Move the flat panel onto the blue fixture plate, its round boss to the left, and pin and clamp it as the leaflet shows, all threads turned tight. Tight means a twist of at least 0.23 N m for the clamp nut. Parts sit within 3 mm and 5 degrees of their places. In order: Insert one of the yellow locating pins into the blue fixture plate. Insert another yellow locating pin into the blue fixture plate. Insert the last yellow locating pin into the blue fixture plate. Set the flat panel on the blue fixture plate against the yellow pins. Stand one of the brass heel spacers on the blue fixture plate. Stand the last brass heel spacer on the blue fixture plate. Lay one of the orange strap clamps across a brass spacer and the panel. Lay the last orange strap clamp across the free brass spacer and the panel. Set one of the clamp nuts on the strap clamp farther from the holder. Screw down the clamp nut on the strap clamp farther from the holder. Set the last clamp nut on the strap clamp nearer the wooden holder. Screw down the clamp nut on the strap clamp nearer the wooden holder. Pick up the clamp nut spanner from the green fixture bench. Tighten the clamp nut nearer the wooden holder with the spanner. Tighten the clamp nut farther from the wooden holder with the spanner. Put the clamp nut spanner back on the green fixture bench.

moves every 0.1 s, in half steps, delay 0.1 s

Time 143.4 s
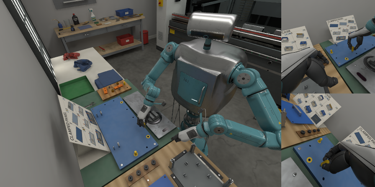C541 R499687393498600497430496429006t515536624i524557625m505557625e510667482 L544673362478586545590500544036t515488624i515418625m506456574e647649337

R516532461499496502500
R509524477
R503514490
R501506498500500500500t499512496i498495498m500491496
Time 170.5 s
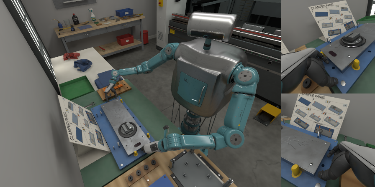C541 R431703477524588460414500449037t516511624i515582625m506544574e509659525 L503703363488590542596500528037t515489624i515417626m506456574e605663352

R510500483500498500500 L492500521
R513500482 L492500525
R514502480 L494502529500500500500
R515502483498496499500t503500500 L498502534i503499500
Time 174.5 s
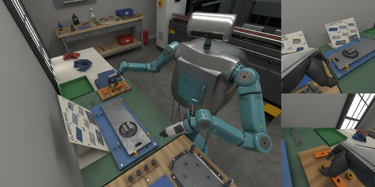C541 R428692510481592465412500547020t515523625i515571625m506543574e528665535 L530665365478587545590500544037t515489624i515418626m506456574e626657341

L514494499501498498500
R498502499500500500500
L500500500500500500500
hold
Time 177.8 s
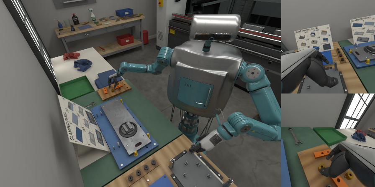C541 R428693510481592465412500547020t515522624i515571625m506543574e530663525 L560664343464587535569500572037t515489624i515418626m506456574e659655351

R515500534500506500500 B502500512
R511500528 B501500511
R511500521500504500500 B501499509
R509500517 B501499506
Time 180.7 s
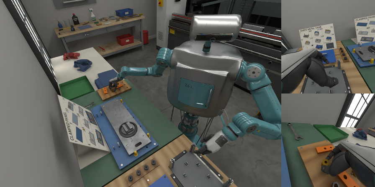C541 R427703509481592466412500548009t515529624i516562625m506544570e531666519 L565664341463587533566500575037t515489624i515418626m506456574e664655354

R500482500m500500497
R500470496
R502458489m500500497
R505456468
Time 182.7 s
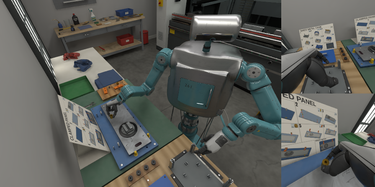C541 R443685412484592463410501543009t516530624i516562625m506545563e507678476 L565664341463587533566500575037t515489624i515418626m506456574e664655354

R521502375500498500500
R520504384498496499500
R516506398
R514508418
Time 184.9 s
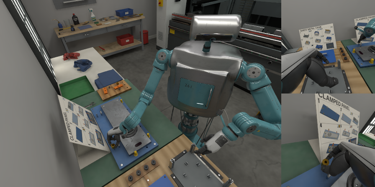C541 R450695365483592463409500541009t516530624i516562625m506545563e504669439 L565664341463587533566500575037t515489624i515418626m506456574e664655354

R500526500e495500509
R500524500e489498510
R500524500e490498508
R502522501e495500504
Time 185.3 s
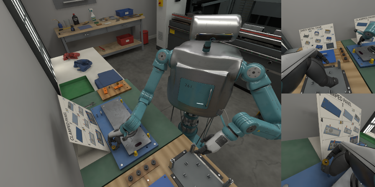C541 R450701365483591463409500541009t516530624i516562625m506545563e503670441 L564664341462587533566500575037t515489624i515418626m506456574e664655354

R502516501
R500508500
hold
hold
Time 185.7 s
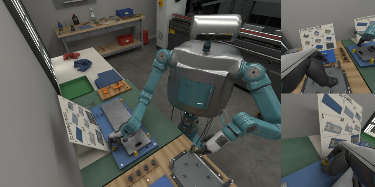C541 R451703365483591463409500541009t516530624i516562625m506545563e503670442 L565664341462587533566500575037t515489624i515418626m506456574e664655354

Rt501508498i501493498
R500500500t501500500i500499500
Rt500499500i500501500
Rt500498500i500501500
Rt500498500i500502500
Rt500497500i500502500
Rt500495500i500506500m500499504
Rm500498507
Rt499497500i499504500m500498507
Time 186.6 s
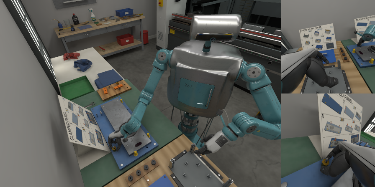C541 R451703365484591463409500541016t516525624i516567625m506544564e503670442 L565664341463587533566500575037t515489624i515418626m506456574e664655354

Rm500500506
Rm500501504
R500498500m500500502
R500492500m500500502
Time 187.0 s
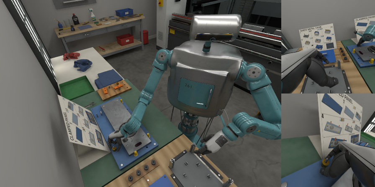C541 R451703365483591463409500541020t515522624i515571625m506543572e503670442 L565664341463587533566500575037t515489624i515418626m506456574e664655354

R500482500
R500472500m500501501
R500462500
R498454503
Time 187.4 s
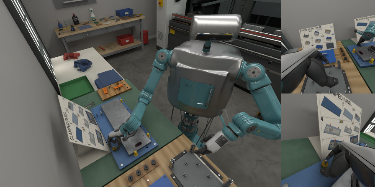C541 R451699365483591463409500541020t515522624i515571625m506543574e503669441 L565664341463587533566500575037t515489624i515418626m506456574e664655354

R498452511
R495456532
R491464562
R487476597
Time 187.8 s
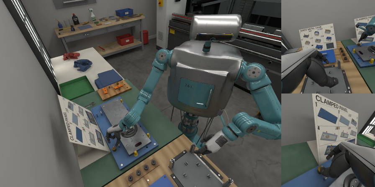C541 R450690368483591463409500541020t515522624i515571625m506544574e501669442 L565664341462587533566500575037t515489624i515418626m506456574e664655354

R484484621502502501500e481518603
R482488631
R482492636501502498500
R484496637501502498500
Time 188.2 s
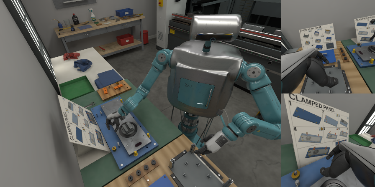C541 R447685391483591463409499542020t515522624i515571625m506544574e498672462 L564664341462587533566500575037t515489624i515418626m506456574e664655354

R485498638
R485498638e520488626
R485498638503504499500e530480622
R486500636e544478614
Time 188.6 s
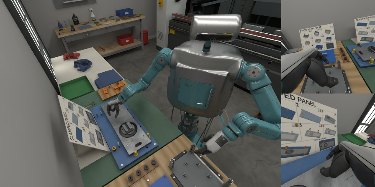C541 R443684424483592464409500542020t515522624i515571625m506544574e502671495 L565664341462587533566500575037t515489624i515418626m506456574e664655354

R486502636e560476606
R488502637500502500500e570474598
R487502639500504500500e575472584
R490504638e577470574
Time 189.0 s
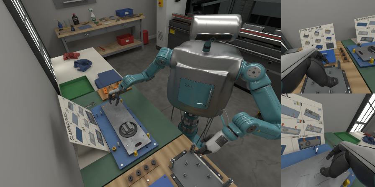C541 R441685449483592464410500544020t515522624i515571625m506544574e512667511 L565664341462587533566500575037t515489624i515418626m506456574e664655354

R490504638502504501500e574466563
R490504638
R490506638
R492508639502502501500
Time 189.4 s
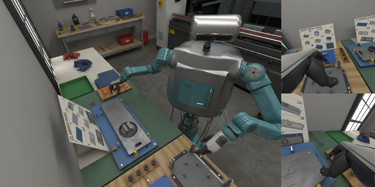C541 R439685477482592465411500545020t515522624i515571625m506544574e528660525 L565664341462587533566500575037t515489624i515418626m506456574e664655354

R493508638502504501500
R494510636
R493512633e527480514
R494512627500502500500e515490506
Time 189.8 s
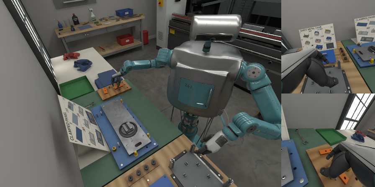C541 R437687506482592465411500546020t515522624i515571625m506544574e538652532 L565664341462587533566500575037t515489624i515418626m506456574e664655354

R496514612e505506496
R498514594e499504497
R498516573
R499514553
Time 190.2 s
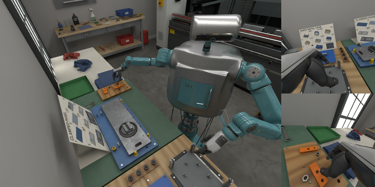C541 R436690530482592465412500547020t515522624i515571625m506544574e540651532 L565664341462587533566500575037t515489624i515418626m506456574e664655354

R499512532
R500508516502502501500
R499504506
hold
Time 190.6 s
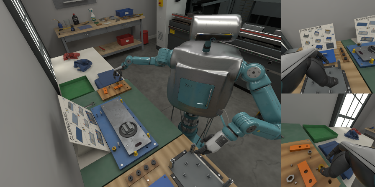C541 R436692538481592466412500547020t515522624i515571625m506544574e539650533 L565664341462587533566500575037t515489624i515418626m506456574e664655354

hold
hold
hold
R499506495
R498512492
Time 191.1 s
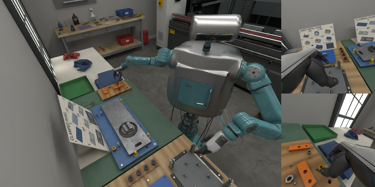C541 R436692538481592466412499548020t515522624i515571625m506544574e539650533 L565664341463587533566500575037t515489624i515418626m506456574e664655354

R496524491
R495534492499500497500
R496536495
R499532497t500502500i500497500
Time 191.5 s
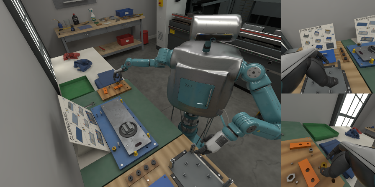C541 R435699536482592465412501548020t515522624i515571625m506544574e537653531 L564664341463587533566500575037t515489624i515418626m506456574e664655354

R500524500t500504500i500495500
R500516500t500504500i500495500
Rt500504500i500495500
Rt500503500i500495500
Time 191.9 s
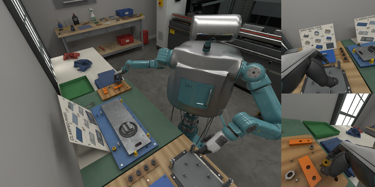C541 R435702536482592466412501548015t515526624i515567626m506544574e537654530 L565664341462587533566500575037t515489624i515418626m506456574e664655354

Rt500503500i500494500
Rt500503500i500496500
Rt500501500i500496499
Rt501507498i502491497m500500498
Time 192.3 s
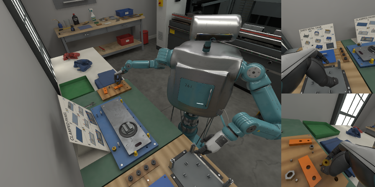C541 R435702536482592466412501548011t515528624i515563626m506544574e537654530 L565664341463587533566500575037t515489624i515418626m506456574e664655354

Rt501513496i502486495m500500497
Rt501516496i502485495m500500497
Rt501516496i502485495m500500497
R500494500m500500497
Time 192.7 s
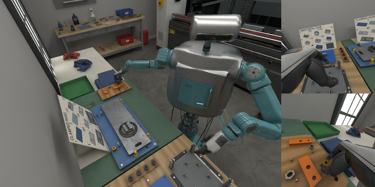C541 R435703536482592466412501548009t515529624i515561625m507544571e537654530 L565664341463587533566500575037t515489624i515418626m506456574e664655354

R500482500m500500497
R500468496m500500497
R497454486
R488450465500498500500m500500497
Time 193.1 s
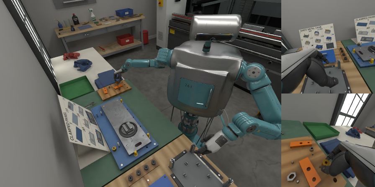C541 R435698536482592466412501548009t515529624i515561625m507544567e537653531 L565664341463587533566500575037t515489624i515418626m506456574e664655354

R480456432
R472466402500498500500m500500497
R466472382500498500500
R463476375500496500500
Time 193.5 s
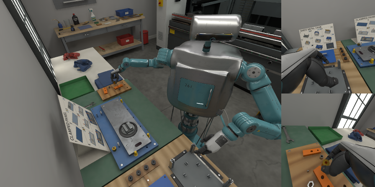C541 R431689520482592466412500547009t515529624i515561625m507544564e535653531 L565664341463587533566500575037t515489624i515418626m506456574e664655354

R462482373t502515495m500501499
R462486373497496501500
R463488371497496501500
R463492371498496499500e423510461
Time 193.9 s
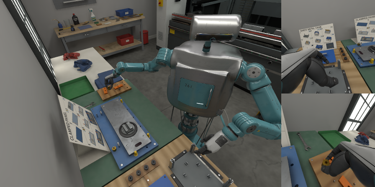C541 R423686493483592465410501545010t515529624i515562625m507545563e522658525 L564664341463587533566500575037t515489624i515418626m506456574e664655354

R463494371
R464496374500496500500
R463498375
R466502385e427496443
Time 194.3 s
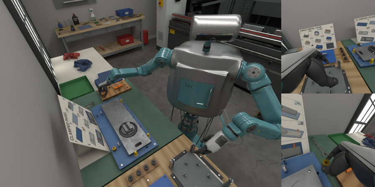C541 R415685466484592464410501543010t515529624i515562625m507545563e506660515 L564664341463587533566500575037t515489624i515418626m506456574e664655354

R471504397500498500500
R476508416
R482510433497498501500
R486512452
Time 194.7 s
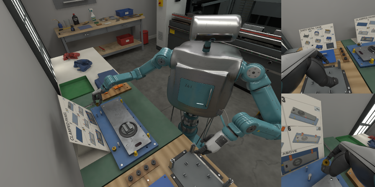C541 R408687445485592464409501542010t515529624i515562625m507545563e491659501 L564664341463587533566500575037t515489624i515418626m506456574e664655354

R491512472
R497508486
R500504496
hold
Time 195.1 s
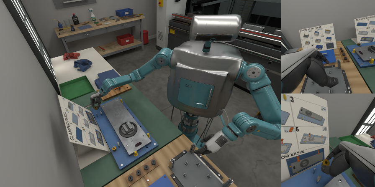C541 R407688441484592463409501541010t515529624i515562625m507545563e489660498 L564664341463587533566500575037t515489624i515418626m506456574e664656354

R500500500
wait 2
R501502491
R502504480
R505510468
R506514462
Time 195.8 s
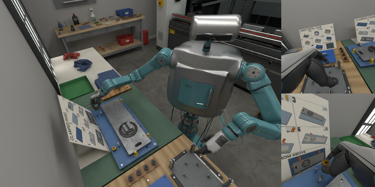C541 R407689439484592463409501541010t515529624i515562625m507545563e489660497 L565664341463587533566500575037t515489624i515418626m506456574e664656354

R504520470502500501500
R503524483
R501526494
R501524498t503515496e502500501
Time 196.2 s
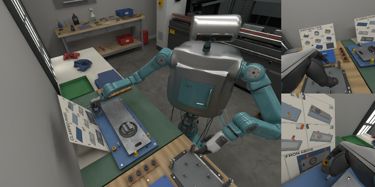C541 R408693433484592464409500541010t515529624i515562625m507545563e489662492 L565664341463587533566500575037t515489624i515418626m506456574e664656354

R500524500e503500502
R500524500
R500526500
R500524500
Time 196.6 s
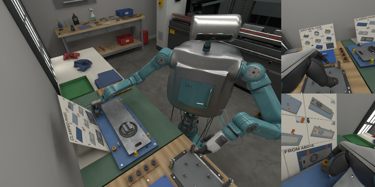C541 R408698433484592464409500541010t516529624i515562625m507545563e490663492 L564664341462587533566500575037t515489624i515418626m506456574e664655354

R500520500
R500516500
hold
hold
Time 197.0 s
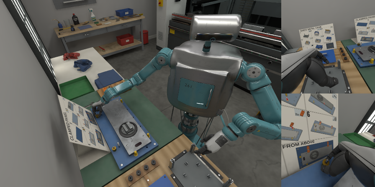C541 R408703433484592464409500541010t516529624i515562625m507545563e491664491 L565664341463587533566500575037t515489624i515418626m506456574e664655354

hold
Rt501512497i502489496
Rt500504499i500496499
Rt500499500i500501500
Rt500499500i500501500
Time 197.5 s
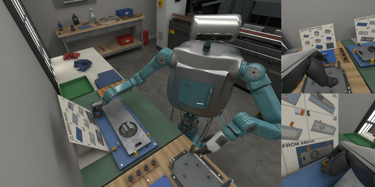C541 R408703433484592464409500541010t516528624i515562625m507545563e491664491 L565664341462587533566500575037t515489624i515418626m506456574e664655354

Rt500498500i500502500
R500500500t500498500i500502500
Rt500494500i500507500m500500502
Ri500507500m500501504
Rt500497500m500498507
Rm499498508
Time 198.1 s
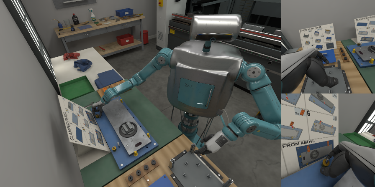C541 R408703433484592464409500541020t516522624i515569625m507545565e491664491 L565664341463587533566500575037t515489624i515418626m506456574e664655354

Rm499499506
Rm500500504
R500498500
R500488500
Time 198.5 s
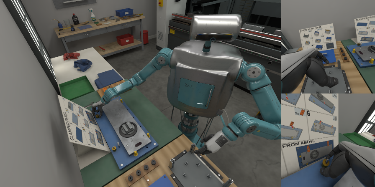C541 R408703433484592464409500541021t516522624i515572625m506543573e491664491 L565664341463587533566500575037t515489624i515418626m506456574e664655354

R500478500
R500468500
R500460500t500497500i500503500
R500452504501502498500t500491500i500509500
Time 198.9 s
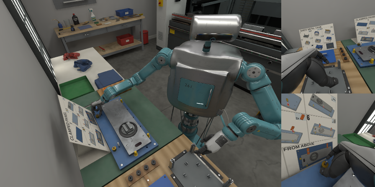C541 R408697433484592464409500541021t516522624i515572625m507543574e490663492 L565664341463587533566500575037t515489624i515418626m506456574e664655354

R501448514501504498500t500486500i500514500
R502456540500510500500t500483500i500516500
R504466572500518500500t500482500i500517500e509490540
R504480603503526499500t500483500i500517499e520494549
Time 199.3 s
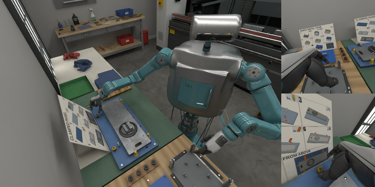C541 R409688438482592465411501546045t515506624i515588626m507543574e490661497 L564664341462587533566500575037t515489624i515418626m506456574e664655354

R504490619504534498500t500487499i500512498e528498547
R507498625504540498500i500506499e533504538
R506502627503544499500e534506532
R505510629504546498500e530506527
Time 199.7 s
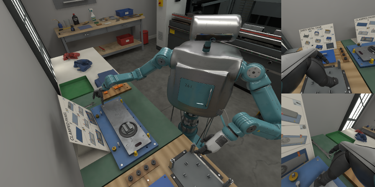C541 R409685463475593472426500567068t515491624i515604624m507543574e496661506 L565664341462587533566500575037t515489624i515418626m506456574e664655354

R505512629504544498500e526504523
R505516624504542498500e525504520
R507518618504540498500e520502517
R505522605504534498500e517502515
